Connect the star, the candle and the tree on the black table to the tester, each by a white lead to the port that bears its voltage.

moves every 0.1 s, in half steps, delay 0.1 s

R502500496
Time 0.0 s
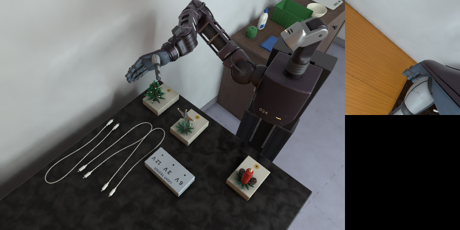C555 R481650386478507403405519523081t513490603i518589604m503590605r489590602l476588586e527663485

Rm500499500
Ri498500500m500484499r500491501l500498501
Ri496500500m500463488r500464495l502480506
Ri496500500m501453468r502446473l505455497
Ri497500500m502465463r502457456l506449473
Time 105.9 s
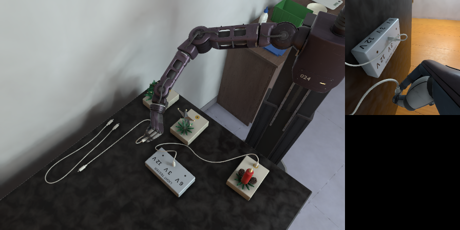C555 R479738383434563459552500415002t512528605i513549607m506537557r492535550l482534545e533679464

hold
hold
hold
hold
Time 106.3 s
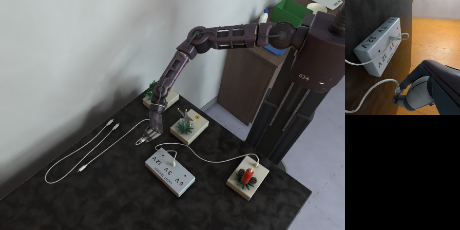C555 R477738383434563459553500415002t512528605i513549607m506537557r492535550l482534545e533679464

Rt502508498i501493498r500500501
hold
hold
hold
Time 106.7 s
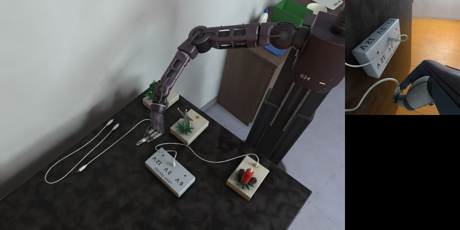C555 R478738383434563459553500415002t513529605i513549607m506537557r492535551l482534546e533679464

hold
R506480503496504496500
R507466509491510491500
R508466519487516487500
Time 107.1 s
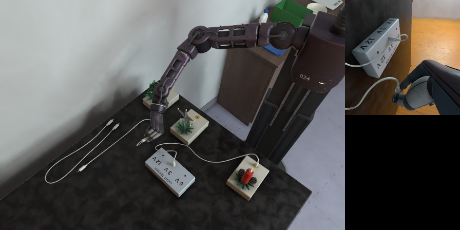C555 R478735384435564459550496413002t513529605i513549607m506537557r492535551l482534546e533677466

R512478527484522482500
R513488531480524478500
R515496534480526478500
R517502536482526478500
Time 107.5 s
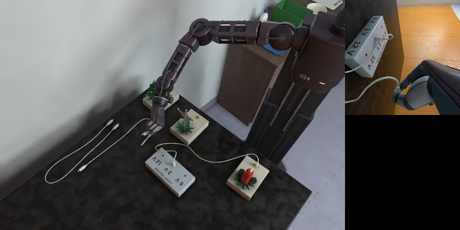C555 R480732389437567461536481409002t513529605i513549607m506537557r492535551l482534546e535675474

R519506536482526478500
R521506536482526478500
R520506540484526478500t500508498i501492498
R522506542484528476500t500507498
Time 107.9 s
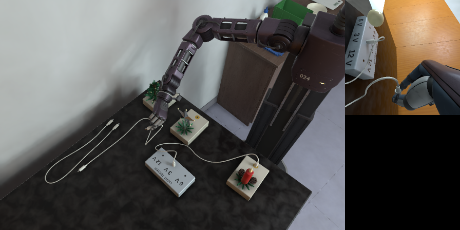C555 R484734397442573464512464408002t513529605i513549607m506537557r492535551l482534546e540679483

R522506542484528476500
R524506542484528476500
R524504540484526476500
R526504541486526477500
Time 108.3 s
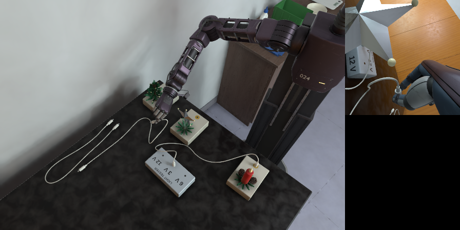C555 R488735405447578466491455411002t513529605i513549607m506537557r492535551l482534546e549687492

R527506539486526477500e555546533
R529506539486528475500
R531506537486526475500
R531504535486526475500
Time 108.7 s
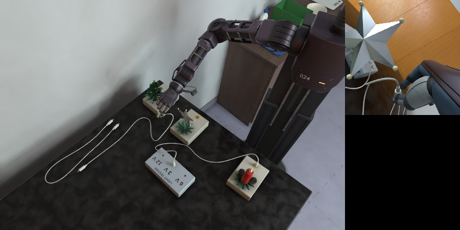C555 R495737415456583467464450421002t513529605i513549607m506537557r492535551l482534546e561696499

R531504533486526473500
R531504531488524473500
R533504531488524473500
R535504529486524473500
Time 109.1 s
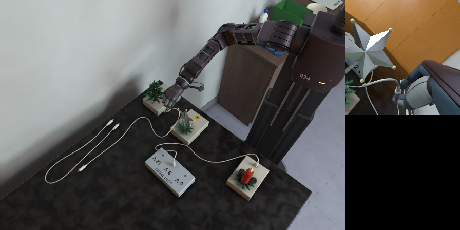C555 R500738421465587467444452432002t513529605i513549607m506537557r492535551l482534546e573703502

R536504527486524473500
R538502524487522471500
R538502520487522471500
R539502518487522471500
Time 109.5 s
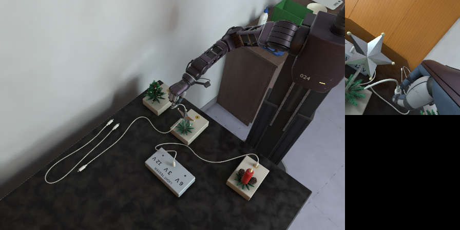C555 R508738427477590462425459448002t513529605i513549607m506537557r492535551l482534546e584708503

R539502516486522473500
R541502514486520473500
R543502510485520470500
R544502506485520470500
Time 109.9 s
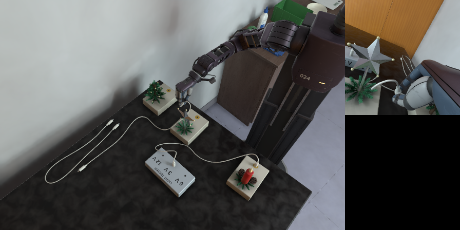C555 R518739430490589455410473466002t513529605i513549607m506537557r492535551l482534546e593712503

R544502502483520470500
R544504498483518472500
R543508494484518474500
R539510490484516476500
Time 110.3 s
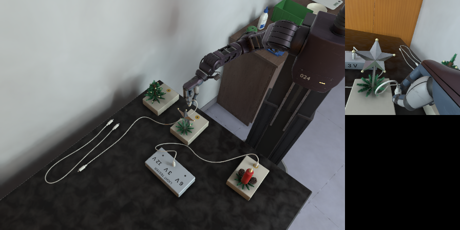C555 R526739431499584446403486479002t513529605i513549607m506537557r492535551l482534546e602715501

R533512487486514479500
R525518488490510483500
R519522490493508487500
R511516493495504493500
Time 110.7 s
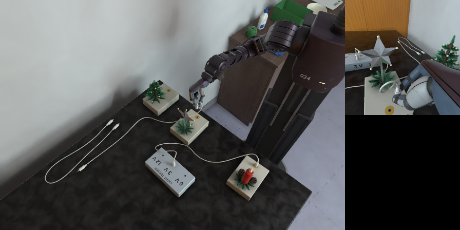C555 R532742429505579439401498489002t513529605i513549607m506537557r492535551l482534546e607718498

hold
hold
hold
R500500496
hold
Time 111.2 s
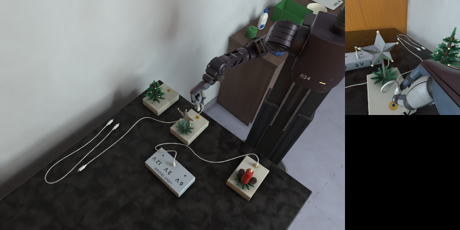C555 R533744428506577437400500490002t513529605i513549607m506537557r492535551l482534546e608719497

R501502494
hold
R500500496
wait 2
R501512488502500504500
R500526480501500508500
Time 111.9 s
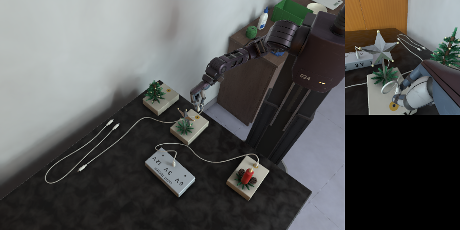C555 R533744428506577437400500490002t513529605i513549607m506537557r492535551l482534546e608719496

R502530480e507512487
R503528486500500504500e502502498
R501520494e495494506
R500512498500500502500e493492509
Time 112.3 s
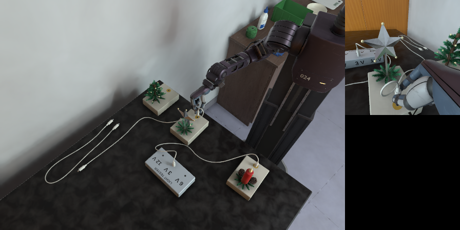C555 R532750425503578437401495490002t513529605i513549607m506537557r492535551l482534546e609721495

R500508498
R502508498
hold
hold
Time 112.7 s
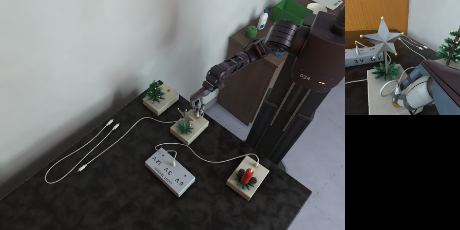C555 R532751425502578437401495490002t513529605i513549607m506537557r492535551l482534546e609720496

hold
R500504496t500509497i502490497
R502506496t500510496i502489496m500500499r500500499
R502508496t500511496i502488496m500500498r500500498l500501499
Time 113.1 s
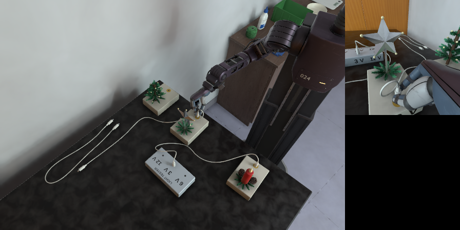C555 R532752425502578437401495490001t513529604i513549607m506537557r492535551l482534546e609720495

R502508496t500513495i502486495
R502510496t500515495i502484494m500500498r500500498l500500498
R502510496t501516494i503483493r500501498l500500498
R502510496t501518493i504481492m500501498
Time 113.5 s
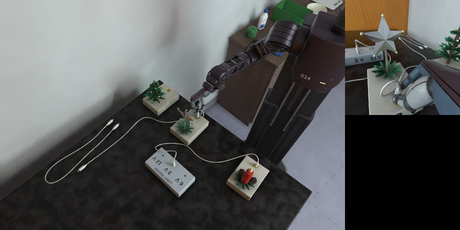C555 R533753425502577437401495490001t513530604i513549606m506537554r492535548l482534544e609720495

R502512498t501520493i504480492l500501499
Rt501519493
Rr499501499
R500510496t500518493i504478491
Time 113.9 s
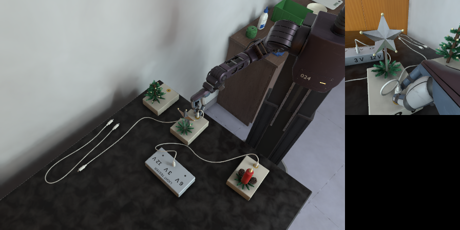C555 R533753425502577437401494490001t514530604i513549606m506538553r492536547l482535543e609720495

hold
hold
R502510496t500520492i504477490
Rt500522491i504475489
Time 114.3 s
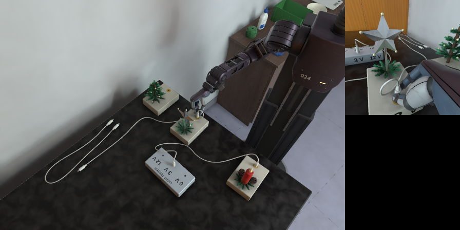C555 R533753425502577437401494490001t514530604i514549607m506538553r491536547l482535543e609720495

R502512496t500522490
R503514494i505475488
Ri505474488
R502510496
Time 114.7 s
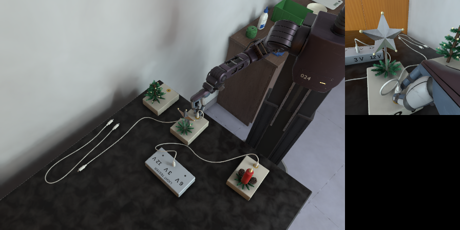C555 R533754425502577437401494490000t514531604i513549606m506538553r491536547l482535543e609721495

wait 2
R502506496t500520492i504476490
R502504496t500518493i504478491
R502500496t499517493
R502498496i503479491
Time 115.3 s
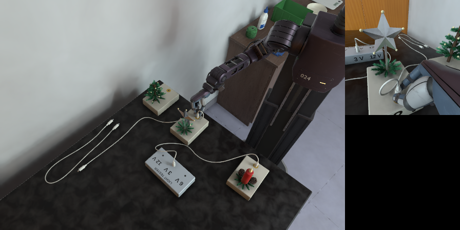C555 R533754425502577437401495490001t513530604i513549607m506538553r491536547l482535543e609721495

R502496496t500516494i504479492
R502494496i503480492
hold
R502496498t501514495i503482493
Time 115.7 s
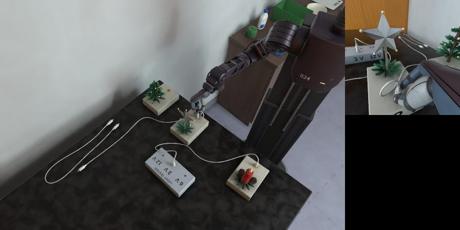C555 R533754424502578437401495490001t512530604i513549607m506538553r491536547l482535543e609721495

R502496498t502516494i504481492
hold
Ri503481493
Rt501508497i502490497
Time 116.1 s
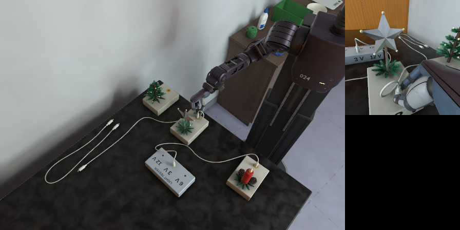C555 R533754424502578437401495490001t511530604i516549607m506538553r491536547l482535543e609721495

Rt501500500i497500500
Rt501498500i492505500
Rt502496500i496505499
Rt501490500i498511498m500500502r500500501l500500501
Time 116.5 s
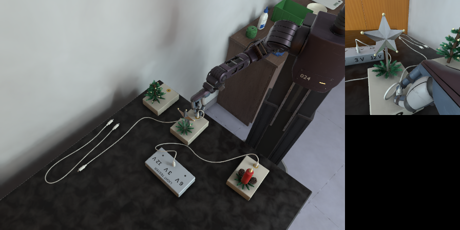C555 R533753424502578437401495490005t511527604i513551606m506538553r491536547l482535543e609720495

Rt501489500i499511498m500501503r500498505l501497503
Rt501494500i500506499m500499504r500499503l500499503
Rt501499500m500499506r500498505l501499505
Rm499498506r500500503l500500504
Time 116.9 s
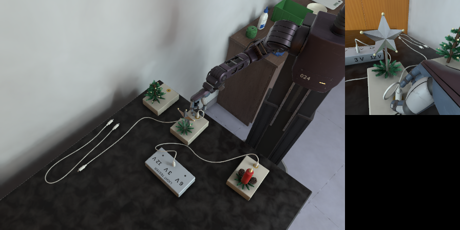C555 R533753425502578437401495490018t512519604i512560605m506538556r491535550l482534545e609720495

Ri500499500m499500504
R500492500r500500502
R501480506m500500501l500500501
R501466512m500500501
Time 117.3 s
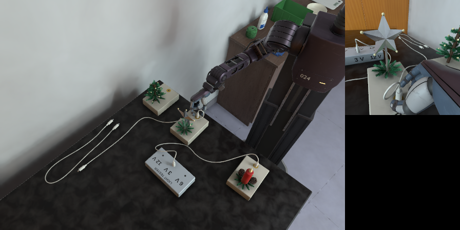C555 R533751425502578437401495490016t512520604i513560605m505537561r491534554l482533549e609720496

R500458518r500500501l501500501
R501462514
R501480506r500499501
hold
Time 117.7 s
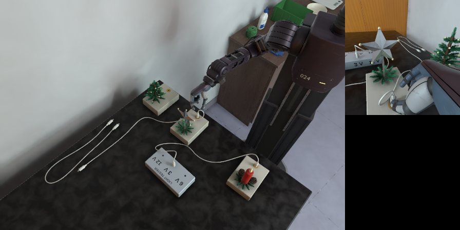C555 R533745429502578437401495490016t512520604i513560605m505537562r491534555l482533550e608716500

hold
R484484497503496506500
R468470495509490515500
R453464492512486523500
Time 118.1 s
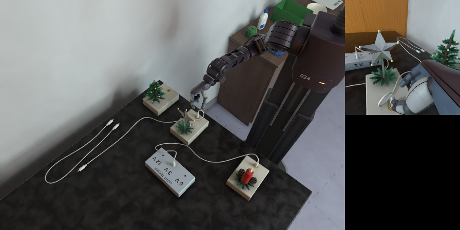C555 R530742428501579439401491487016t512520604i513560605m505537562r491533556l482533550e605715501

R443468489515482528500
R441470484515480532500
R442474478515480532500
R448478475513480531500
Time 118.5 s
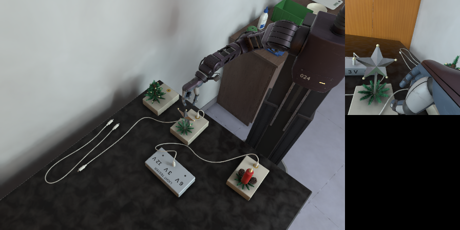C555 R518736426492584447408473472016t512520604i513560605m505537562r491533556l482533550e592712502

R452480473513480533500
R456484472513478533500
R459486470513478533500
R463486468513476531500
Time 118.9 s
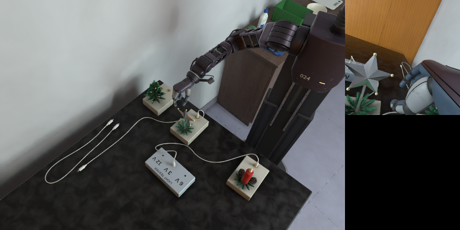C555 R508733421480586453421457456016t512520604i513560605m505537562r491533556l482533550e580708502

R467488467511476531500
R471490465509476531500
R473490465511476531500
R475492466511476531500
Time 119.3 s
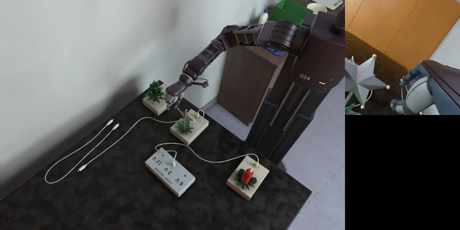C555 R501730415469584455441446440016t512520604i513560605m505537562r491533556l482533550e569702501

R477494464511476529500
R479494464511474529500
R481494464511474529500
R483496466511474529500
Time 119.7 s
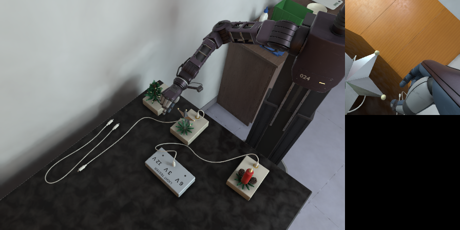C555 R496729408460580455464441427016t512520604i513560605m505537562r491533556l482533550e558693498

R485496464511474529500
R487498465512474527500
R487498465512472527500
R489498467512472527500
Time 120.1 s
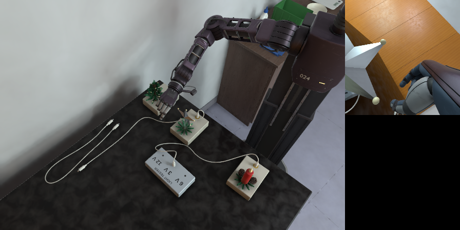C555 R492729401453575453491443418016t512520604i513560605m505537562r491533556l482533550e548684492

R491500467512472527500
R493502469514474527500
R493500469514474527500
R493500469514472525500
